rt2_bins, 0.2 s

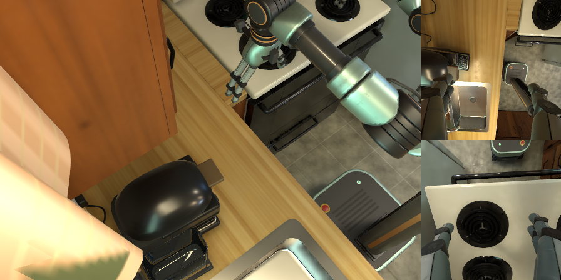R 658 -237 126, 0 0 -100, 0 100 0, 126, tips 0 -75 146, 12 74 147, -12 74 147. L 391 512 495, 0 0 -100, 0 -100 0, 126, tips 0 75 145, 12 -74 147, -12 -74 147. Camera 14 923 1268, 36 -26 -89, -59 -81 0

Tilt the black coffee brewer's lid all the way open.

0 128 128 114 128 128 128 0 128 128 128 128 128 128 128 128 128 128 127 114 128 128 128 0 128 128 128 128 128 128 128 128 128
